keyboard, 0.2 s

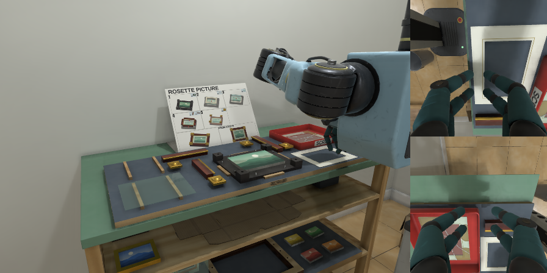R 626 307 1119, 0 100 0, 41 0 -91, 44, tips 19 -30 131, 19 30 131, -19 30 131, -19 -30 131. L 481 344 896, 2 100 1, -39 0 92, 16, tips 19 16 131, 19 -16 131, -19 -16 131, -19 16 131. Base. Camera 416, -1 31 95, 100 2 0

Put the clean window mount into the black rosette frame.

R> x1 L> d1 f13 k1 q1 j1 z16 thumb 0 9 0 index 0 -7 0 middle 0 -8 0 ring 0 8 0
